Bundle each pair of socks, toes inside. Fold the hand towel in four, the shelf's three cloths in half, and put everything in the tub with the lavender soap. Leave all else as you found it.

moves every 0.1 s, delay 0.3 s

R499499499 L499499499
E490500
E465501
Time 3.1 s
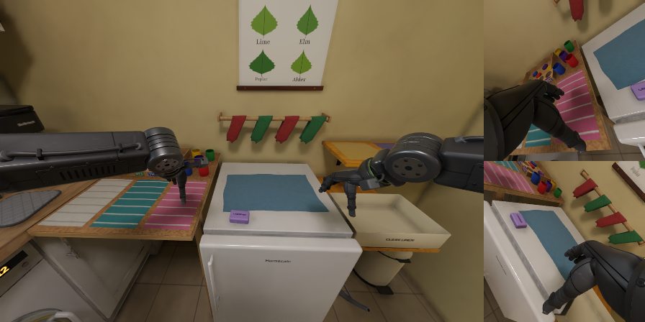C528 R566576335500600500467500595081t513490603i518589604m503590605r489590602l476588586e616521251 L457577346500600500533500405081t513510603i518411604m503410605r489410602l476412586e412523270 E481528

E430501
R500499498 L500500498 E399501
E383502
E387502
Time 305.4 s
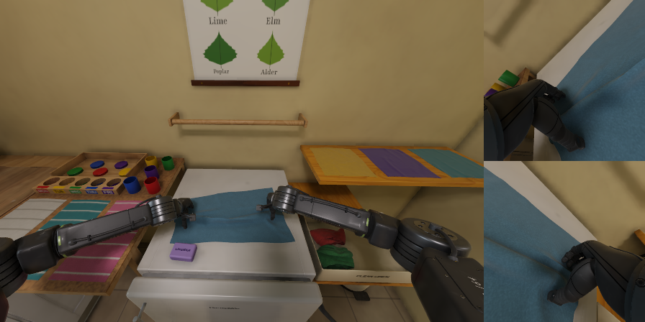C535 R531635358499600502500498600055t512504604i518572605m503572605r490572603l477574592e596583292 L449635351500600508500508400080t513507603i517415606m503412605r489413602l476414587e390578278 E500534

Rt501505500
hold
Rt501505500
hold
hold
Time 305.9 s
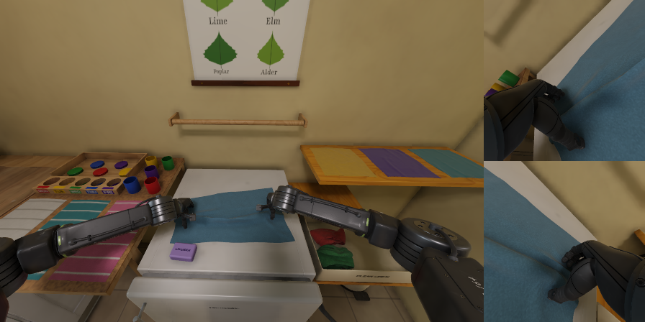C535 R531635358499600502500498600053t513506605i518572605m503572605r490572603l477574592e596583292 L449635351500600508500508400081t513507603i518413605m503412605r489413602l476414587e391578278 E500534

hold
hold
Rt500503500
hold
hold
Rt500502500
Lt500497500
hold
hold
hold
Rt500501500
hold
Lt500498501
hold
hold
hold
hold
hold
Rt500501500
hold
hold
hold
hold
Rt501500500
hold
hold
hold
hold
Rt500500501
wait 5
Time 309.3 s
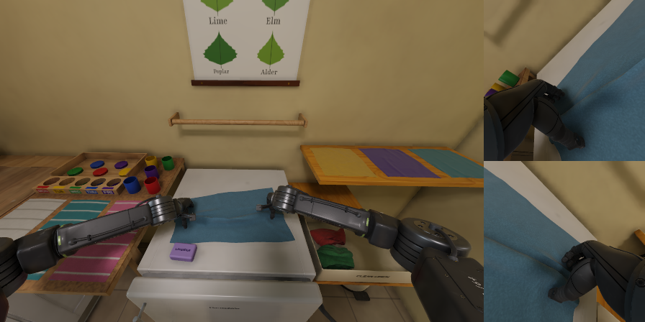C535 R531635358499600502500498600052t513507605i518572605m503572605r490572603l477574592e596583292 L449635351500600508500508400081t513506603i518413605m503412605r489413602l476414587e391578278 E500534

Rt500499500
Ri500498500m500498500r500498500l500499500 Lt500496501i500502500m500503500r500502500l500501501
Rt500502500l500497500
Ri500498500m500498500
Rt500507500i500496500m500498500r500495500l500494500
Rt500499500i500499500m500499500r500499500l499500500
Rt500503500i500498500m500498500r500499500l500499500
Rt501514498i500493499m500495499r500495500l500496500
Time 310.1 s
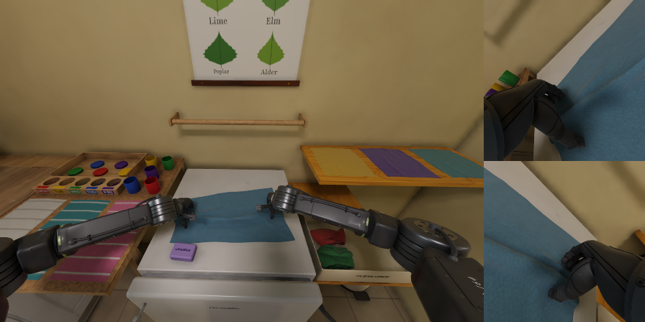C535 R531635358499600502500498600050t513507605i518570605m503570605r490570603l477571592e596583292 L449635351500600507500507400078t513506604i517415605m503415605r489414602l477415588e391578278 E500534

Rt502523496i500488499m500493499 Lt499497501
Rt501521496i500489498m500493498r500493500l500494500
Rt500510498i500493499m500493499r500492500l500493500
Rt499500501m500494500r500492500l500492500
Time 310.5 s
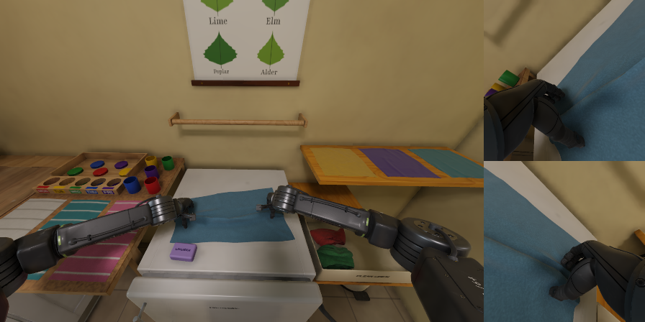C535 R531635358499600502500498600033t513518604i518562605m503565605r490565603l477566592e596583292 L449635351500600507500507400078t513505604i517415605m503415605r489414602l477415588e391578278 E500534

Rt499495502i500499501r500493499l500493500
Rt500495502m500498501r500495499l500495500
Rt500495501i500501501m500500501r500498500l500498500 Lt500496501i500502500m500501500r500505500l500502501
Rt500492501i500505501m500504501r500505501l500505500 Lt500489502i500506501m500503500r500507500l500505502
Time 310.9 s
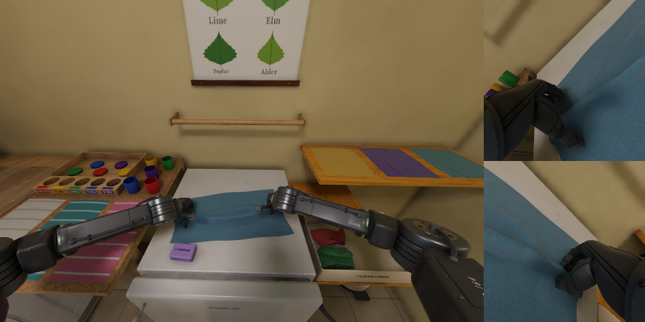C535 R531635358499600503500497600016t513528602i518555604m503558604r490557603l477559592e596583292 L449635351500600507500507400078t513506604i517415605m503415605r489414602l477415588e390578278 E500534

Rt500487501i500510500m500509500r500511500l500512500 Lt500481502i500510502m500505501
Rt500487501i500512500m500511500r500513500l500513500 Lt501475501i500511502m500506500
Rt500488501i500510500r500510499l500510499 Lt500502499i500497499m500500499r500497500l500499500
Rt500490500i500504500 Lt501509498m500498499
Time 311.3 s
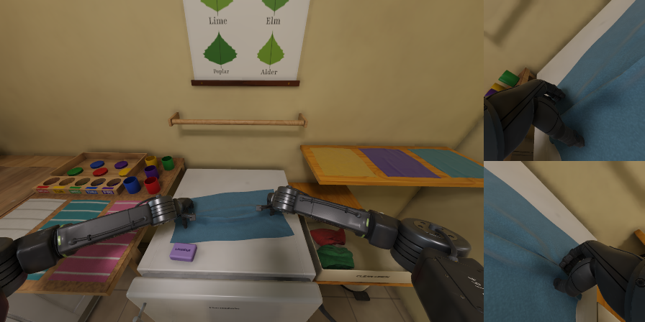C535 R531635358499600503500497600023t513523603i518558605m503559605r490556603l477558592e596583292 L449635351500600507500507400073t512504605i517419606m503417605r489420602l477419589e390578278 E500534

Rt500492500r500502500 Lt501515498m500497500
Rt500493500 Lt501513498l500498499
Lt501509498
Lt501506499
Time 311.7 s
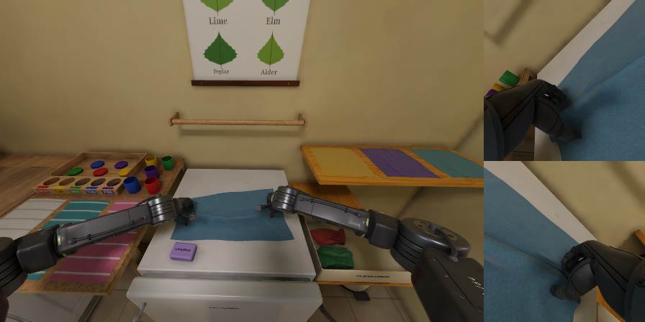C535 R532635358499600502500498600044t513511604i518568605m503568605r490568602l477570592e596583292 L449634352500600508500508400067t512498605i517419605m503419605r489418602l476419589e391578278 E500534

Rt500498500 Lt501503499
Rt500499501 Lt501500500
Rt500505500i500498500m500499500r500497500l500497500 Lt500494502i500503501m500501500r500504500l500502501
Rt501520498i500490499m500495499r500494500l500494500 Lt500479503i500510501m500505500r500507500l500505502
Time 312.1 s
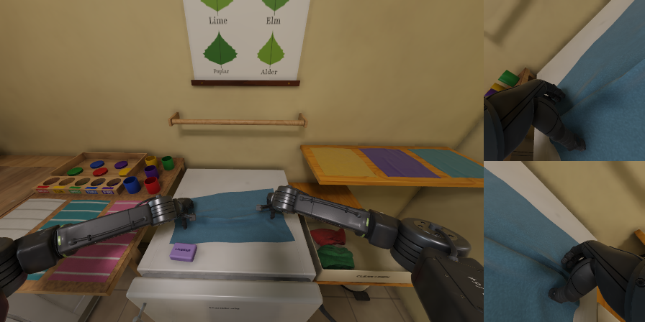C535 R532635358499600502500498600049t512507604i518568605m503568605r490568602l477571591e596583292 L449635351500600508500508400079t513509603i517418605m503418605r489418602l477418589e391578278 E500534

Rt503534491i500483497m500491498r500495500 Lt501466502i500517501m500509500
Rt504538487i499480495m500489497r500495500l500495500 Lt502453496i500522500m500512500
Rt499488502i500508501m500503501r500504500l500503500 Lt501503499i500493499m500498500r500496500l500497499
Lt500520498
Rt498470507i501516503 Lt500534499
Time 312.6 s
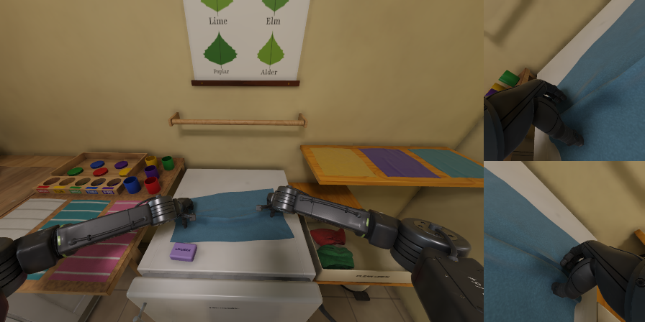C535 R532635358500600502500498600025t513524603i518559604m503564604r490564602l477566591e596583292 L449634351500600508500508400061t512498605i517427606m503422605r489423602l477422591e390578278 E500534

Rt499485502i501509501m500504501 Lt500528496
Rt500490500i500502500m500501500 Lt501519496
Rt500493500i500499500
Lt500503499
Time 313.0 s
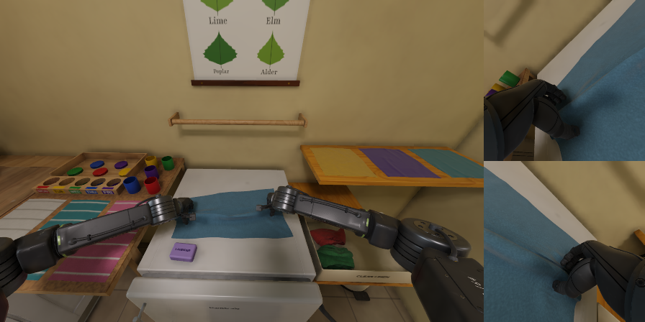C535 R531635358499600503500497600036t513518604i518566605m503566605r490567602l477568591e596583292 L449634351500600508500508400062t512496605i518422605m503421605r489420602l477420590e390578278 E500534

R500499499 L500499499500500500500t500498500
Lt500495501
Rt501498500 Lt500493502
Rt501500500 Lt500492502
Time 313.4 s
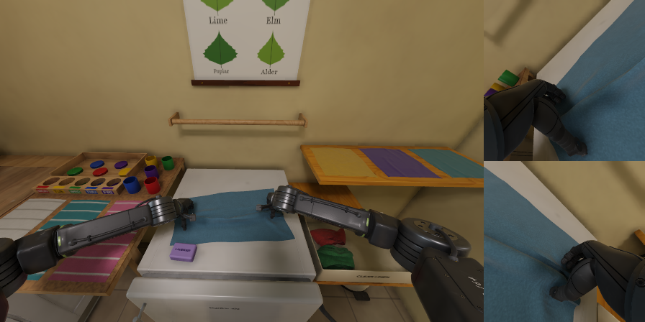C535 R532635358499600502500498600046t512509604i518567605m503567605r490568602l477568591e596583292 L449635351500600508500508400080t513513601i518420605m503420605r489420602l477419590e391578278 E500534

Rt501501500 Lt500492501
R501500499t500503500 Lt500494501
Rt500504500 Lt500495501
hold
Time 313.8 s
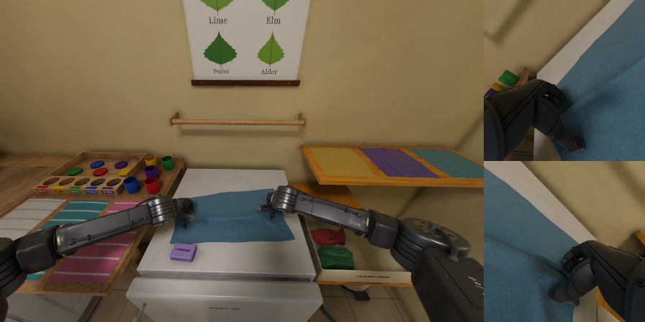C535 R531635358500600502500498600047t513507604i518567605m503567605r490568602l477568591e596583292 L449635351500600507500507400074t513506603i517420605m503420605r489420602l477419590e390578277 E500534

Rt500503500 Lt500496500
Lt500496500
Rt499500500i500502500m500502500r500502500l500502500 L501501500500500500500
R500500500499500500500 L501502500498500500500t500497501
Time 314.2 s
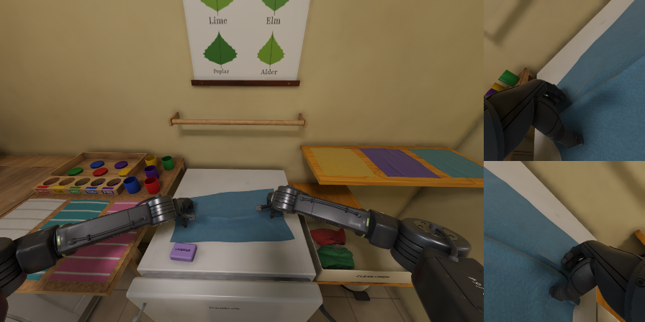C535 R532635358499600503500497600044t513510604i518567605m503567605r490568602l477568591e596583292 L449635351500600507500507400070t513502604i518420605m503420605r489420602l477419590e390578278 E500534

R500501500t500499500r500501500 L501502500497500500500
R500501500498500500500 L500503500496500500500
R500501499 L500503500496500500500
L500502500
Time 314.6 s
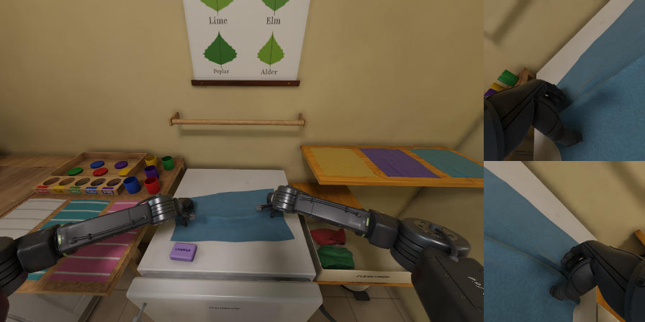C535 R532635358500600502500498600045t512511604i518569605m503568605r489569602l477570592e596583292 L449635351500600506500506400067t512500604i518420605m503420605r489420602l477419590e391578278 E500534

hold
hold
Lt500499500
Ri500499500
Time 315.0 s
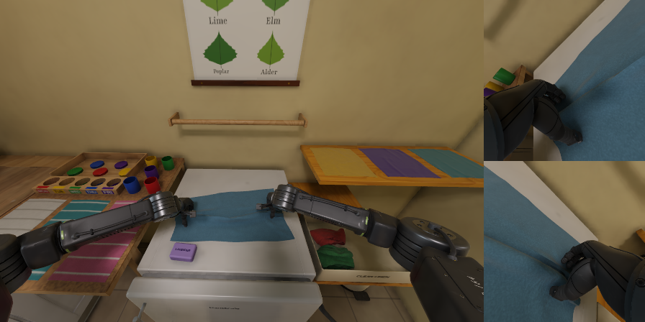C535 R531635358500600500500500600046t512511604i518569605m503569605r489569602l477570591e595583292 L449635351500600501500501400066t513499604i518420605m503420605r489420602l477419590e391577279 E500534

Rt500501500i500498500m500499500r500498500l500499500 Lt500498500i500502500m500502500r500502500l500501501
Rt501508500i500496500m500498500r500495500l500495500 Lt500493500i500504500r500507500l500505502
Rt501518497i500491499m500496499r500495500 Lt501485500i500508501m500504500l500505502
Rt502526494i500487498m500493499r500496500l500496500 Lt501481500i500509501m500506500r500506500l500505502
Rt501518495r500496500l500497500 Lt501486500i500507500r500504500l500505501
Rt500506499i500496500m500497500r500498500 Lt500492500i500505500m500505500r500506500l500506500
Rt499490503i500504501m500501501r500501500l500501500 Li500504499m500505500r500507500l500507500
Rt499481504i500509501m500503501r500503500l500503500 Lt500499500m500505500r500507500l500506499
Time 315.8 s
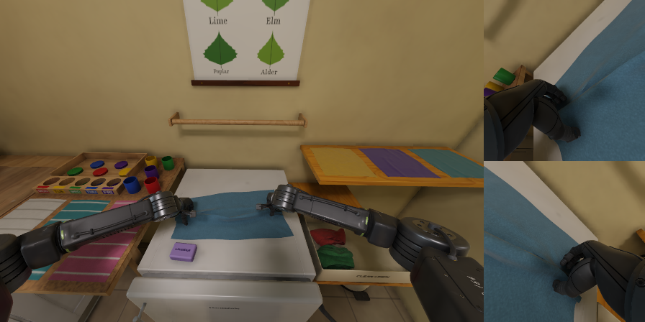C535 R531635358500600500500500600025t513526602i518561605m503565604r490564602l477565591e595583293 L449635351500600501500501400052t513490604i517427606m503424605r489426602l477424592e391577279 E500534

Rt499482503i500509501m500503501r500503500 Lm500504500r500505500l500505500
Ri500508501m500503501r500502500 Li500501500m500503500r500504500
Rm500503501 Lr500503500l500502500
Rt500496501 Ll500502500
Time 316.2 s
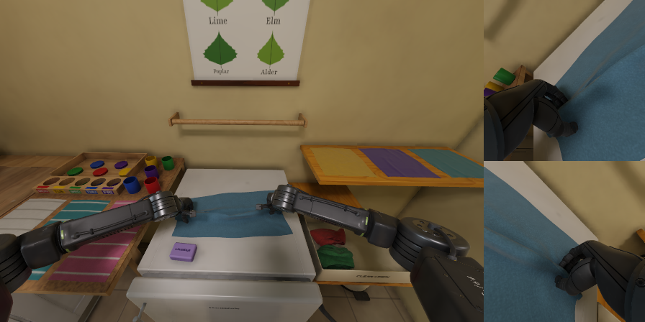C535 R531635358500600501500499600024t513525603i518559605m503563605r489564602l476565592e595583292 L449635351500600501500501400040t513484604i517433605m503430605r489434602l477433592e391577279 E500534

Rt500500501i499500500m500500501r500499500l500499500 Lm500501500r500502500
Rt501507500i500497500m500499500r500495500l500495500 Lt500501500i500499500m500499500r500499500l500499500
Rt501516497i500492499m500496499 Lt500505500i500496500m500497500r500494500l501496501
Rt502523494i500488498m500494498r500496500 Lt500509500i500494500m500495500r500489500l500490500
Rt501515496i500491498m500494499r500496500l501497500 Lt500509500m500495500l501492500
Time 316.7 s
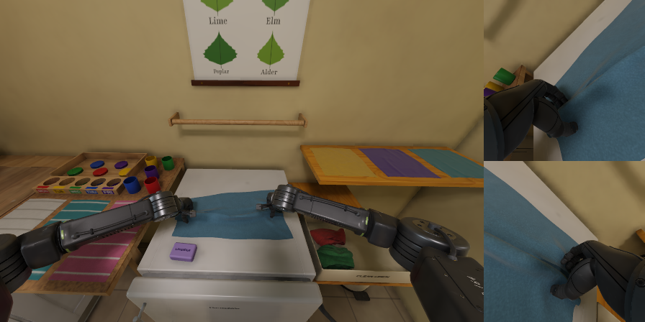C535 R531635358500600501500499600040t512513605i518566606m503565605r489565602l476567592e595583293 L449635351500600501500501400038t513484604i517434605m503433605r489438602l477437592e391577279 E500534

Rt500504500i500497500r500496500l501496500 Lt500509500i500497500
Rt499496503r500495500l500495500 Lt500508500l500497500
Rt499494503m500499501r500496500l500496500 Lt500507500
Rm500499501r500497500l500497500 Lt500501500i500502500m500502500r500502500l499501500
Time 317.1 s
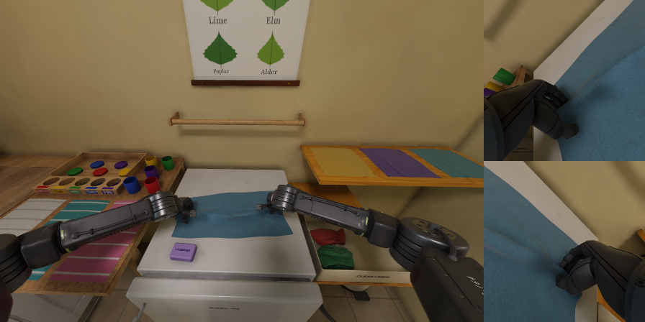C535 R531635358500600500500500600013t514533601i517556604m503560604r489560602l477562592e595583292 L449635351500600501500501400047t513489604i517429605m503429605r489429602l477428592e391577279 E500534

Rt500496501i500502501m500500501r500499500l500499500 Lt500490500i500504500r500506500l500506500
Rt500492501i500504501m500502501r500504500l500504500 Lt501478498i500510500m500505500
Rt500490501i500505501m500504501r500508500l500507500 Lt502468494i500514498m500507499
Rt500490500i500505500m500504500l500507500 Li500513498m500508499r500504500l500504500
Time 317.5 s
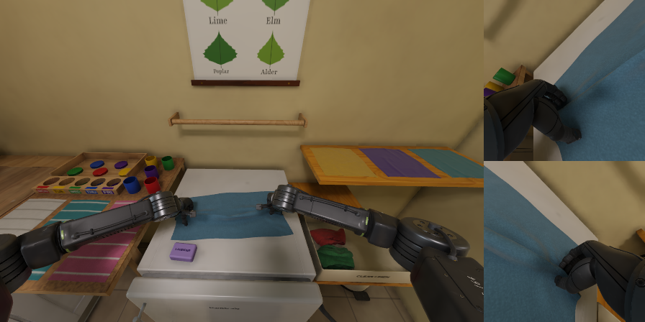C535 R531635358500600501500499600016t513528603i517556604m503558605r490555602l477557592e595583292 L449635351500600501500501400055t513496604i517428605m503428605r489428602l477426592e391577279 E500534

Rt500492500i500504500m500504500 Lt501489498i500508499m500507499r500507500l500507500
Rt500494500i500504500m500503500l500502500 Lt499502502i500503500m500505500r500509500l500509500
Lt499507504i500500501m500503501r500508500l500508500
Rt500500501i501500500m500500501r500499500l500499500 Li500500501m500502501r500506500
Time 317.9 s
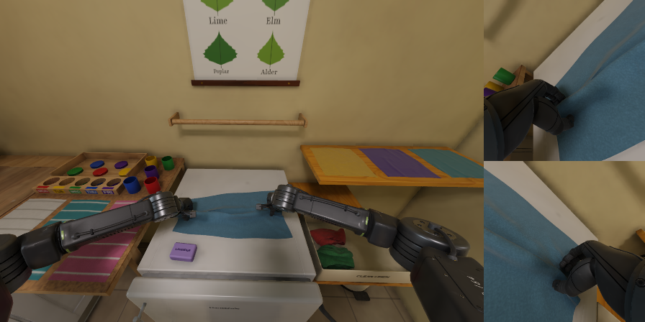C535 R531635358500600501500499600028t513520604i517560605m503560605r489561602l477562592e595583292 L449635351500600501500501400017t514468600i517442604m503435604r489434602l477432592e391577279 E500534

Rt500509499i500496500m500498500r500495500l500495500 Lt499506502i500498501m500500501r500501500l500501500
Rt501521495i500490498m500495499 Lt499511502i500493501m500496501r500494500l500494500
Rt503530490i499485496m500492497r500496500l500496500 Lt499516502i500489501m500493501r500489500l500490500
Rt502522493m500493498r500496500l500496500 Lt500516501i500490500m500492500r500489500l500490500
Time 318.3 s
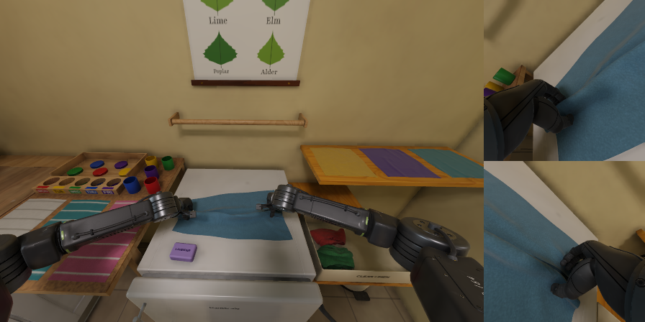C535 R531635358500600501500499600034t513515605i518562605m503562605r489562602l477563592e595583292 L449635351500600502500502400016t513471603i517444605m503440605r489444602l477442592e391577279 E500534

Rt500505499i500496500m500496500r500496500l500496500 Lt500515500i500493500m500494500
Rt499494503i500499501r500495500l500495500 Lt500513500i500497500r500497500
Rt499492504i500499501r500496500l500496500 Lt500510500i500499500m500499500
Rr500496500l500496500 Lt500503500i500502500m500501500r500502500
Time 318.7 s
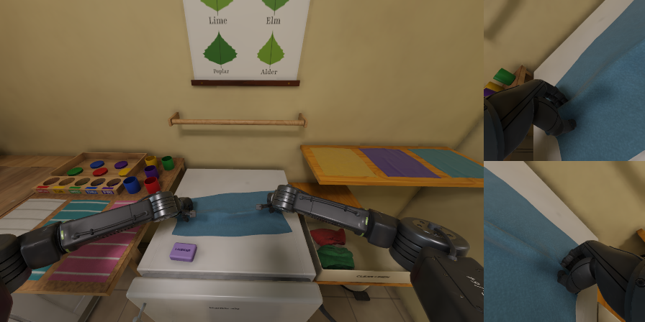C535 R531636358500600500500500600002t514539598i517552603m503555603r490557602l477558592e595583292 L449635351500600502500502400034t512482604i517435605m503434605r489435602l477433592e391577279 E500534

Rt500494503i500501501m500501501r500499500l500499500 Lt501494500r500505500l500505500
Rt500492502i500505501m500503501r500504500l500504500 Lt501481498i500507499m500504499
Rt500489502i500507501m500504501r500508500l500508500 Lt502470494i500512498m500506499
Rt500490501i500507501m500504501l500508500 Lt503469491i500514497m500508498r500502500
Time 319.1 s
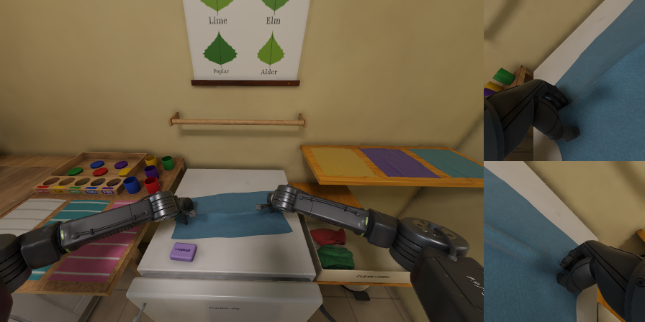C535 R531635358500600500500500600007t513533602i517551604m504554604r489551602l476553592e595583292 L449635351500600501500501400047t512492604i517432605m503432605r489432602l477431592e391577279 E500534

Rt500492501i501506501m500504501 Lt502483495i500510498m500507499r500505500l500504500
Rt500494500i501505500 Lt500499501i500504500m500505500r500507500l500506500
Lt499508504i500499501m500502501r500507500l500507500
R501501499t500498500i500501500m499500500r500499500l501498500 Lt499508504i500499501m500501501r500505500l500505500
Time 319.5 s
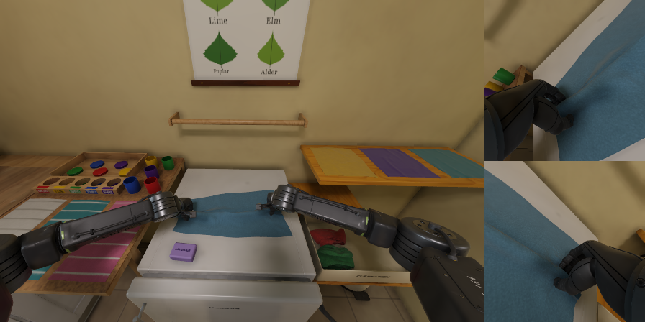C535 R532635358500600501500499600021t513524604i517556605m503557605r489557602l476559592e595583292 L449635351500600501500501400013t514466600i517443604m503438604r489437602l477436592e391577279 E500534

Rt500506500i500497500m500499500r500496500l501496500 Lt499508503i500498501m500500501r500502500l500502500
Rt501518496i499491498m500496499r500495500l500495500 Lt499511503i500495501m500497501r500496500l500496500
Rt502528491i499486496m500493498l500496500 Lt499514502i500492501m500495501r500492500l500492500
Rt503524490i499487496m500493497r500497500l500497500 Lt499513502i500492501m500495501
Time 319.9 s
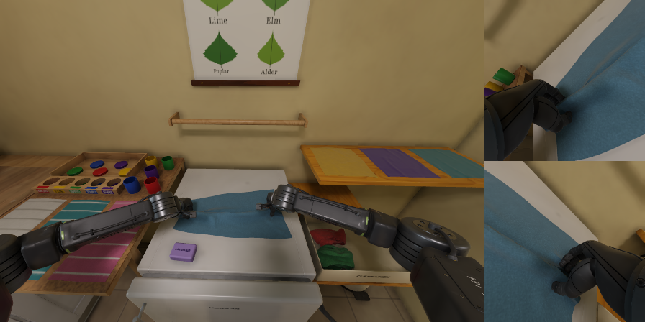C535 R531635358500600501500499600029t513518604i518560605m503559605r489559602l477561592e595583292 L449635351500600502500502400010t514467601i517446604m503442604r489444602l477443592e391577279 E500534

Rt501510497i500494499m500495499r500497500l500497500 Lt500513501i500494501m500496501
Rt500498501i500498500m500499500r500497500l500497500 Lt500511501i500498501m500497501
Rt500494503i500499500m500500501r500497500l500497500 Lt500509500
Rt500494503i500499500m500500501r500497500l500497500 Lt500502501i500502500m500501500r500502500
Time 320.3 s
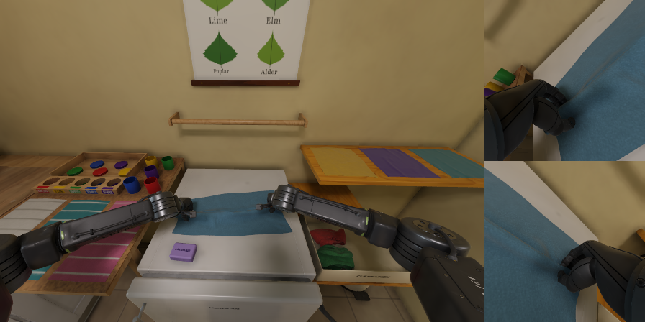C535 R532635358500600500500500600000t513540599i517551603m503553603r489554602l477556592e595583292 L449635351500600502500502400026t513478604i517440605m503439605r489438602l477437592e391577279 E500534

Rt500494503i500500501m500501501r500499500l500499500 Lt500491499i500505499m500502499r500506500l500505500
Rt500492502i500503501m500502501r500503500l500503500 Lt502478496i500510498m500505499l500506500
Rt499490502i500505501m500504501r500506500l500506500 Lt503468490i500514496m500508498
Rt499491502 Li500512496m500508498r500503500l500504500
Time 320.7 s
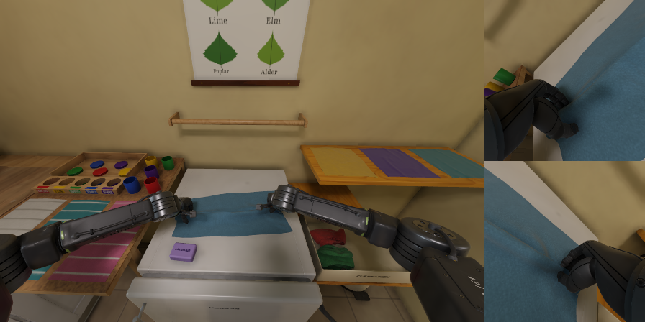C535 R532635358500600500500500600003t513536601i517550604m503552604r489550602l477552592e595583292 L449635351500600502500502400037t513487604i517438606m503437605r489437602l477436592e391577279 E500534

Ri500504501m500503501 Lt501490497i500507498m500505499r500504500l500505500
Rt500498501i500502501m500500501r500500499l500499500 Lt500502502i500502500m500502500r500505500
Rt501505499i500499500m500499500r500495500l500495500 Lt499505503i500501501m500500501r500502500l500502500
Rt501513496i500494498m500497499 Lt499511504i500497501m500498501r500498500l500498500
